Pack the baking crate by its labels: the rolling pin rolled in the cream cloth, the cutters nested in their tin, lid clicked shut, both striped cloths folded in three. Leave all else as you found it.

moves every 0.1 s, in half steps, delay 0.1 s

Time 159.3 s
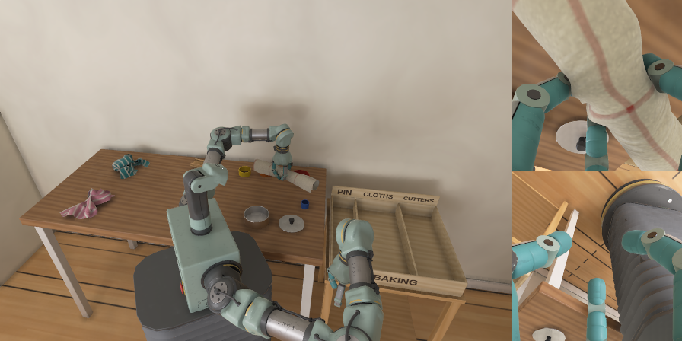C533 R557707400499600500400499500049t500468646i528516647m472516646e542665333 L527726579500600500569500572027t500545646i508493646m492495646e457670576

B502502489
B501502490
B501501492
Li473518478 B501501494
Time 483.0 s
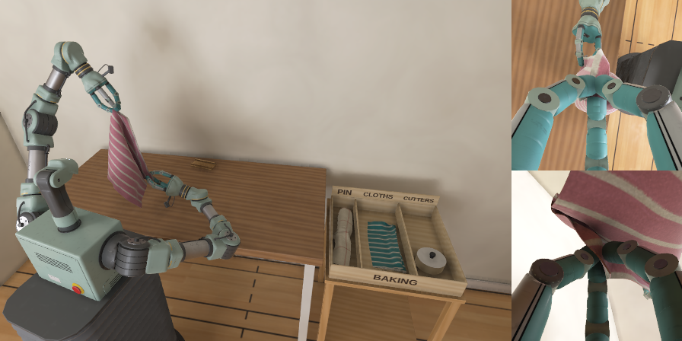C533 R378700549410462520521420444001t500496649i511508648m494505649e464733476 L362617546552585490537467413000t500505647i504496647m489493646e297622524

Rt500520488i478486486m522486484
hold
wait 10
R510494494497500493500 L494502499
R523492491497500487500 L488508499500500498500
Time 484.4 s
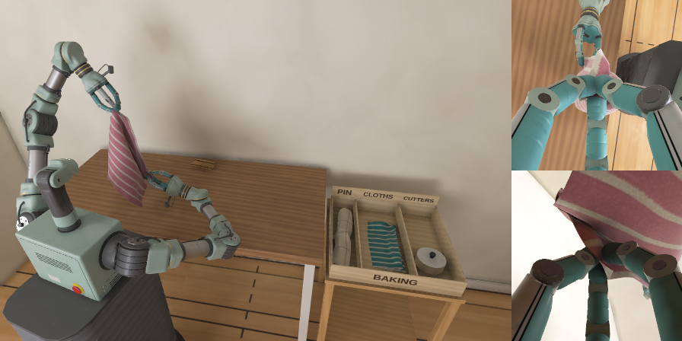C533 R378700549410462520521420444000t500496648i510508647m495505648e464733476 L362617546552585490537467413000t500505647i504496647m489493646e297622524

R540486487495500476500 L477514501501500496500
R551484483493500470500 L471520501499500496500
R558476481492500465500 L469524503499500496500
R558474481492500463500 L469526503499502496500
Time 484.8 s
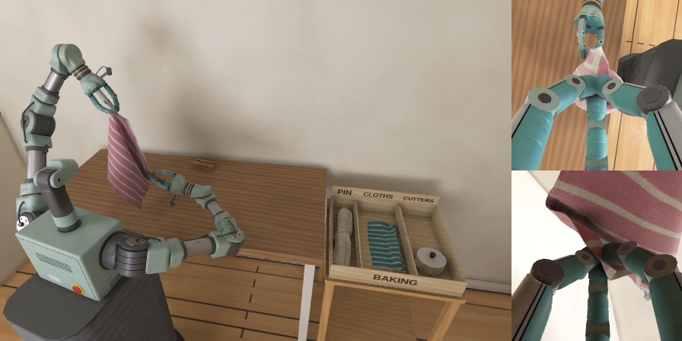C533 R382700548407470521514417446000t500496648i510508647m495505648e470725473 L360619546553584490537467413000t500505647i504496647m489493646e291625527

R556472480492500463500 L471528501499502496500e463542534
R554472482492500463500 L471528501499500494500
R551472483490500463500 L475528502
R549470485490500463500 L475528500499500496500
